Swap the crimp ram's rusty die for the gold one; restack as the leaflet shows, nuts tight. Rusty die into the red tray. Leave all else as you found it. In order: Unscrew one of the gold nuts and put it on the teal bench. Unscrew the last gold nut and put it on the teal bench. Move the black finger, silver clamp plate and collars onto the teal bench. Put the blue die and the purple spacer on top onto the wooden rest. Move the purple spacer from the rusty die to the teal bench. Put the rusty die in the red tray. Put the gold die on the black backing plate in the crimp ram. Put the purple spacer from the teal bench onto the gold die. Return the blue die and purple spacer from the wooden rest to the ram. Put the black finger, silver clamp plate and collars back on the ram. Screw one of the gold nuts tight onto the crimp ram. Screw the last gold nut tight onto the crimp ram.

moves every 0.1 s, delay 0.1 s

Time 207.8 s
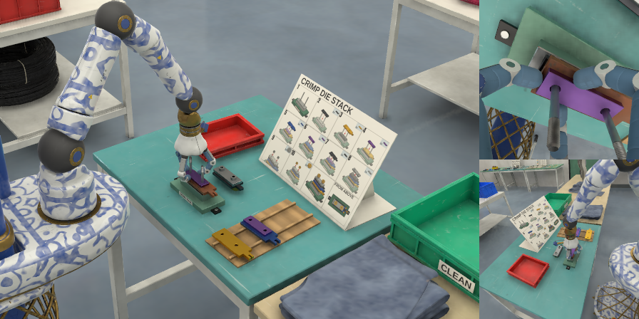C533 R468807695500600500561500421033t500473633i520511633m479512632e427677672

Rt500510495i488494492m512494493
R500500500t500512494i484491490m516491490
Ri485492490m515492490
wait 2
R500496500
R500492500
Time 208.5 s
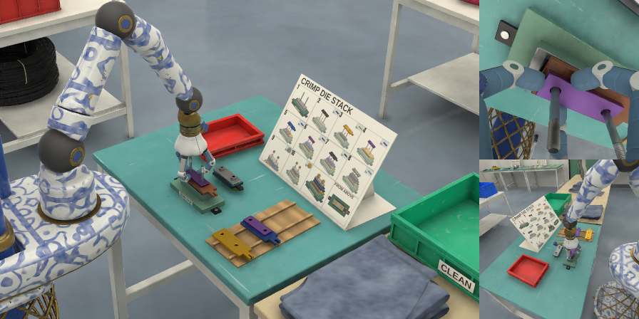C533 R468807695500600500561500421028t500477631i519510631m481510631e427677672

R500487500
R500483500
R500478499
R500475499
R500475500
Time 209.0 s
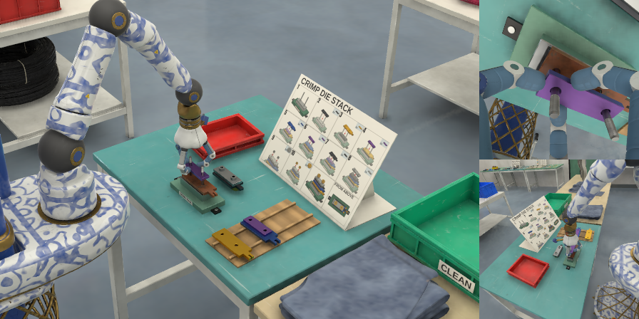C533 R468799695500600500561500421028t500477631i519510631m481510631e424673668

R500476500t500508496i485494491m515494491
R500479500
R499484500
R500491499
hold
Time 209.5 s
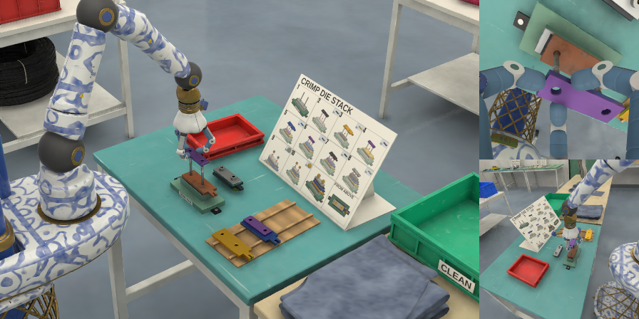C533 R468788695500600500561500421028t500478631i519510631m481510631e418669662

hold
hold
R497495502
R492492505
R482493511499500500500
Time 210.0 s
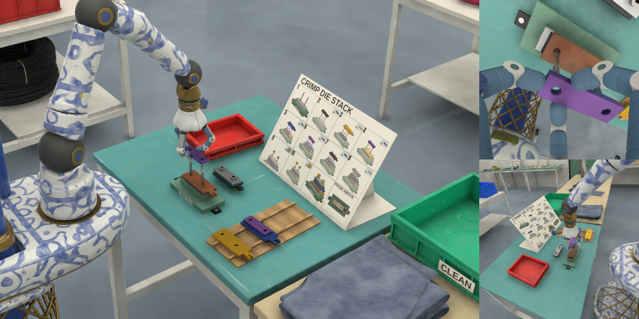C533 R467786695500600500561500421028t500478631i519510631m481510631e417668661

R472497518
R461506525
R454515529499500500500
R453524530498500501500i484495490m516495490
R456533529
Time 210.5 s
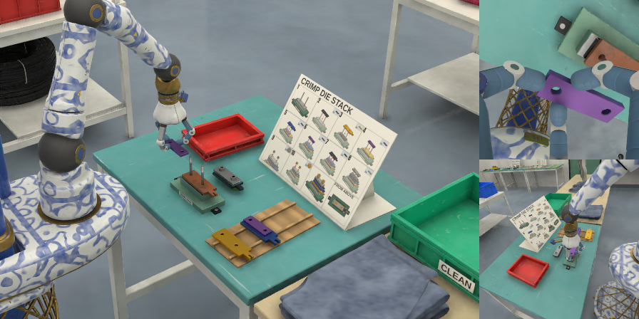C533 R451788705501600498561498421027t500478631i519510631m481510631e410667664

R463542524499500500500
R471546518
R481544512
R491538506500500500500
R497527502
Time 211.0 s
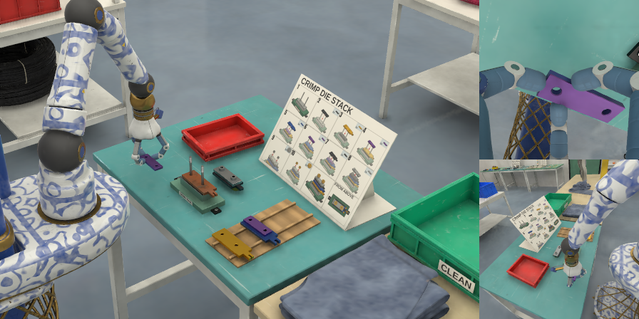C533 R432810716500600496561496421027t500478631i519511631m481511631e407678682

R500516500
R501507500
hold
R500499500
hold
